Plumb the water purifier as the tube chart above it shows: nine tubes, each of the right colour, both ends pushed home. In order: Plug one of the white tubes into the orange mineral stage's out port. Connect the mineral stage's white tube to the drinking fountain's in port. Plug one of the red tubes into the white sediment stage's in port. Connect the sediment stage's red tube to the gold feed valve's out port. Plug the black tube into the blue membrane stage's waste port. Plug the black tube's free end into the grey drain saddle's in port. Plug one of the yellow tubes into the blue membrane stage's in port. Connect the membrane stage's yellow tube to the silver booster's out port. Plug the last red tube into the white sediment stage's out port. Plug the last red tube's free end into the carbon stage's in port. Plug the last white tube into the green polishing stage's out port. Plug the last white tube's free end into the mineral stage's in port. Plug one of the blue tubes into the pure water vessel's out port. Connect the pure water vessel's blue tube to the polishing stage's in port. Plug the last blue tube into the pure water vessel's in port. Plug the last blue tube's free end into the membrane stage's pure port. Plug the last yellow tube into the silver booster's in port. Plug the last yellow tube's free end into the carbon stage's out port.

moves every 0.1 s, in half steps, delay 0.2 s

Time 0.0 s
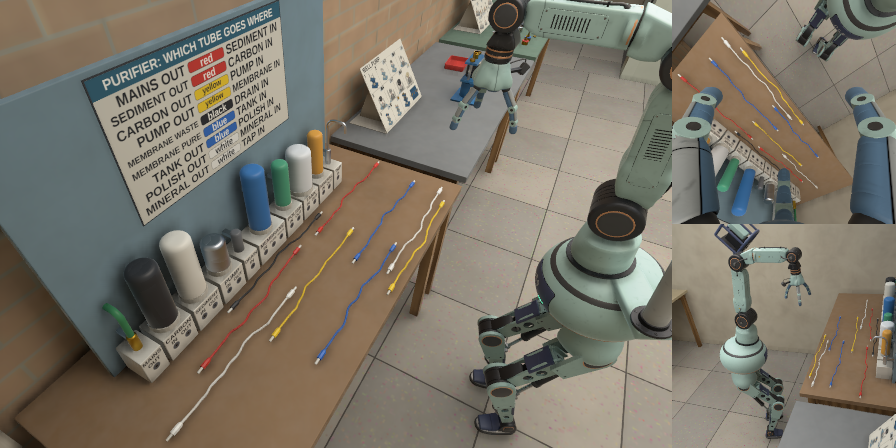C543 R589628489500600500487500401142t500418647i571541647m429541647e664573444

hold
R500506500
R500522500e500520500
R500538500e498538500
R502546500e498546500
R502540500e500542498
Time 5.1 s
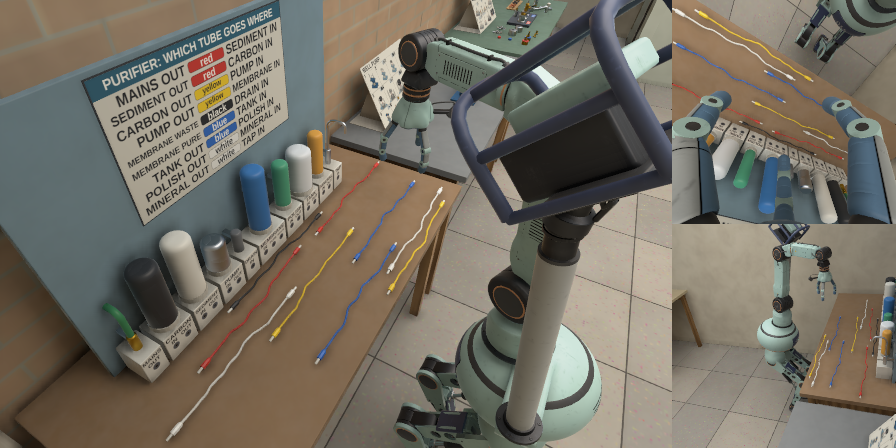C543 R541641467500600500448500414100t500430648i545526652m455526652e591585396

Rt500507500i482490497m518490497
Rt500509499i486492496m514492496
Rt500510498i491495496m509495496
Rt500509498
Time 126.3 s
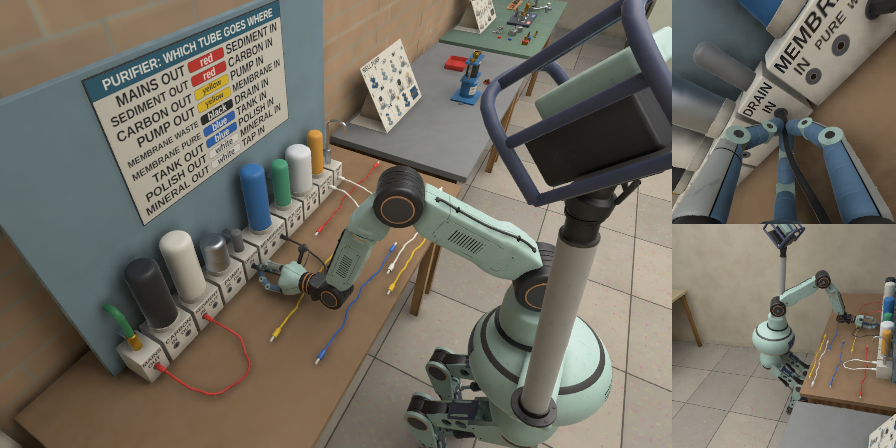C543 R445731451415522547526597501003t500491647i507507646m494506646e530636420

Rt500521486i494492495m503494497
Rt500525483i496495497m502496498
Rt500527482i496496498m502497499
Rt500513489i509503500m489504501
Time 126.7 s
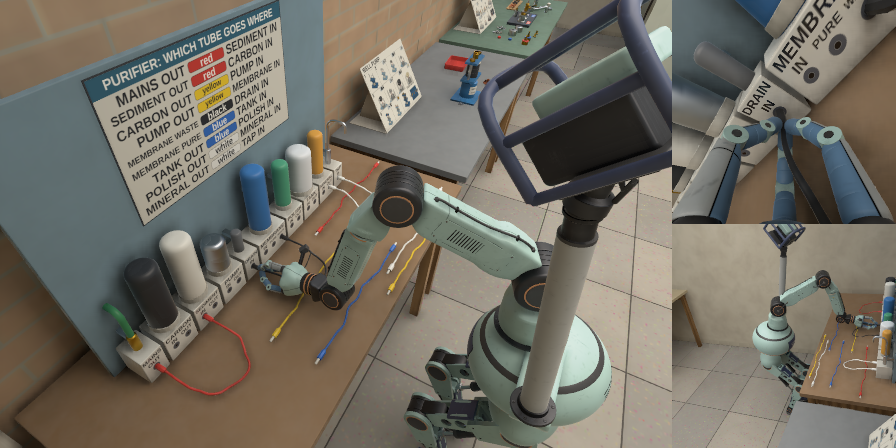C543 R445731450415522547525597501002t500489647i507505646m494505645e530636420

Rt500491497i510503500
Ri510502501m488503502
Rt500483503m494502501
Rt500478504
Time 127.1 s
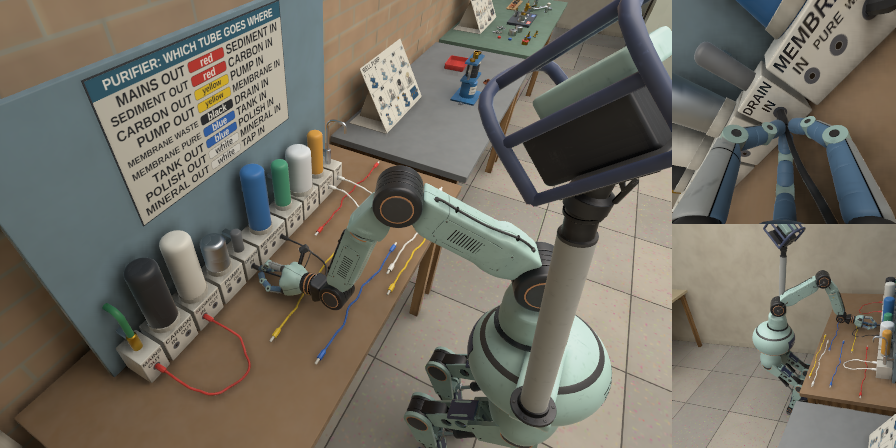C543 R445731450415522547526597501014t500489643i514509646m486509646e530636420

Rt500477503
Rt500478502
Rt500482500
hold
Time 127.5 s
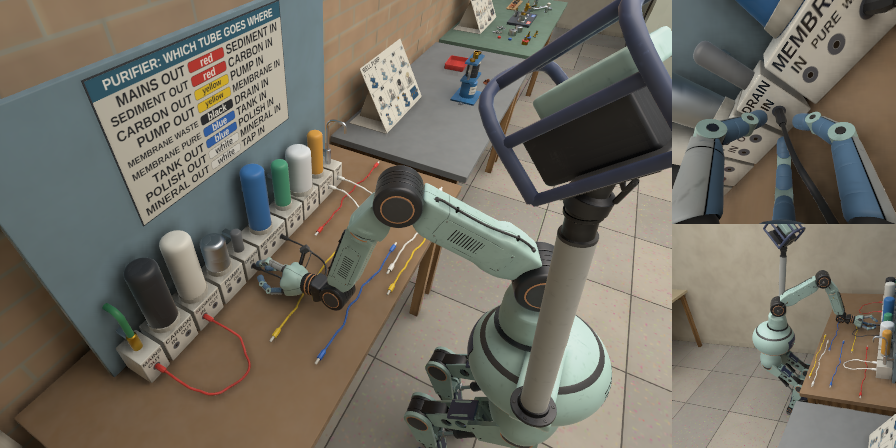C543 R446731450415522547526597501036t500462647i517510647m482510647e530636420

hold
hold
hold
R504490498
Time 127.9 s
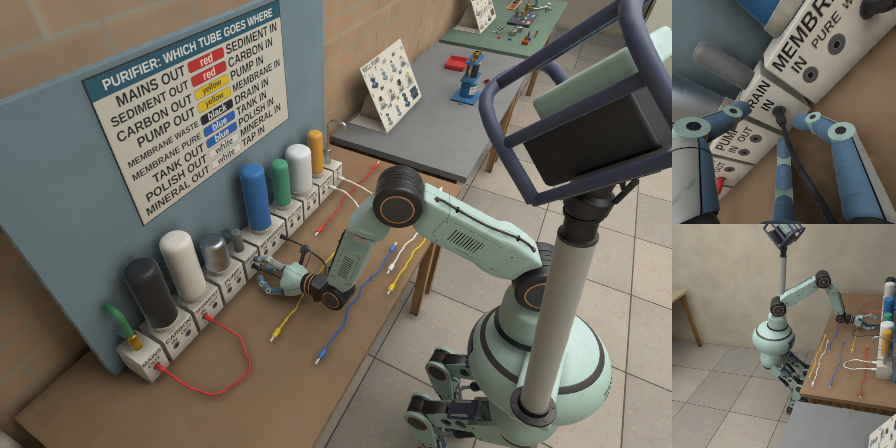C543 R446731450415522547526597501046t500448647i518510647m482510647e530636420

R510476495500498498500
R519462489504496494500
R523454485511494489500
R523456485523488477500
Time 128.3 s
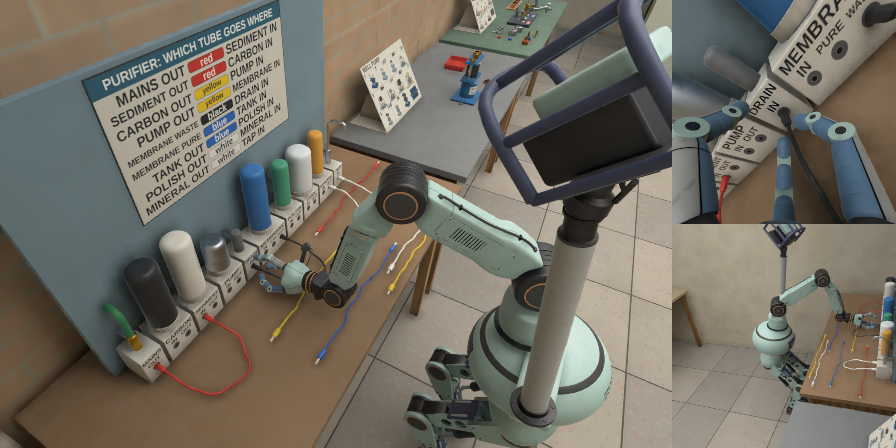C543 R447728449414523546527596502046t500448647i518510647m482510647e532633419

R523462487532482468500
R523468489538478464500
R521470491540474462500
R521472491542472462500
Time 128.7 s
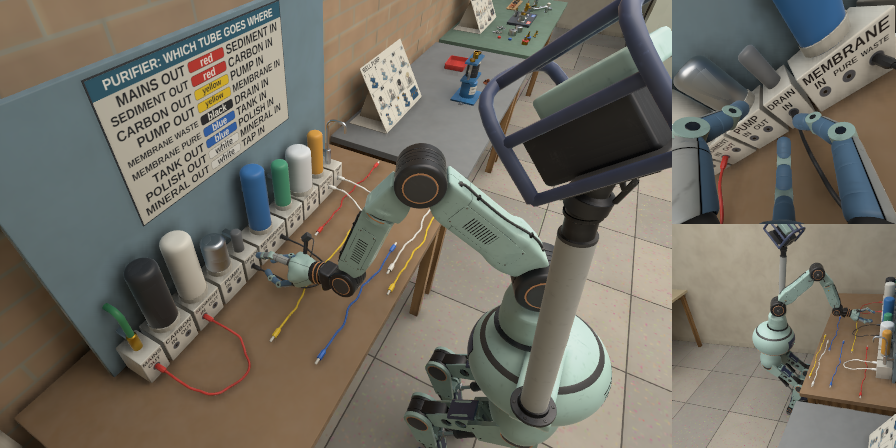C543 R453718446415532542545585528046t500448647i518510647m482510647e542618418

R521472489542470462500
R521472489542470464500
R521474491542468466500
R521474491542466468500
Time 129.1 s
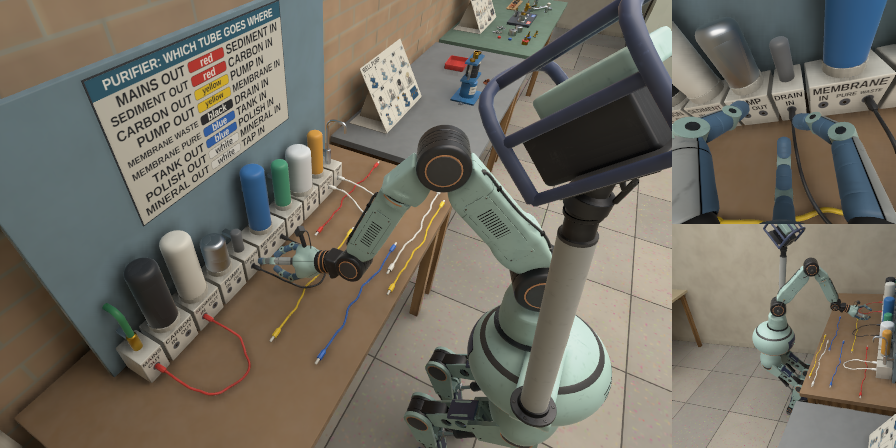C543 R457713444416542536555560558046t500448647i518510647m482510647e549611418

R520476495542464468500
R522484503544464466500
R523492513546462465500
R523498521548460465500
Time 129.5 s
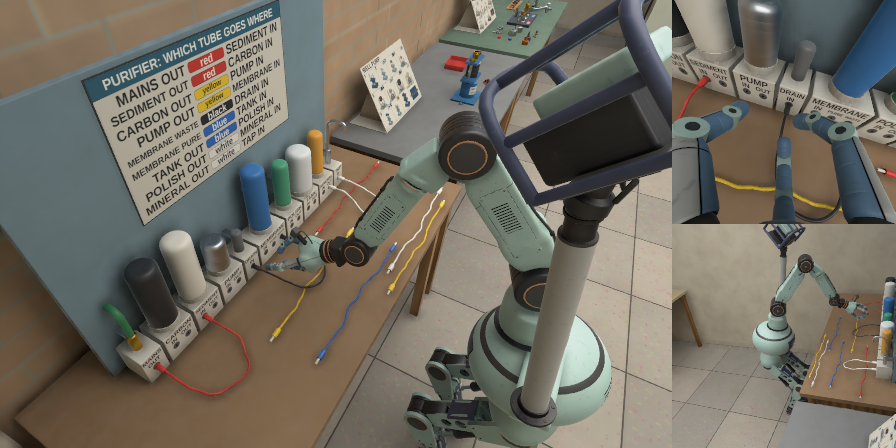C543 R462708442420553529544518588046t500448647i518510647m482510647e560602418

R522500527546460465500
R522502529546458465500
R524504529548456465500
R524504529546456467500
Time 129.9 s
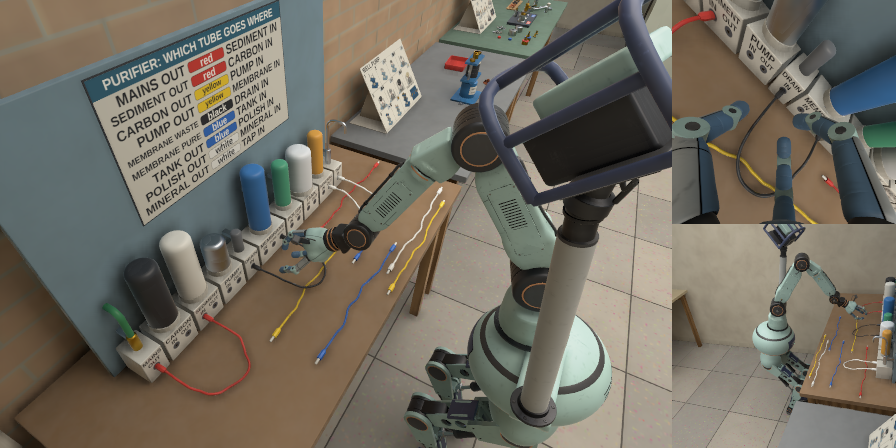C543 R468708448427563526514476596046t500448647i518510647m482510647e565599419

R524504527542454466500
R524504529536458470500
R524504529528464472500
R522506529522470473500
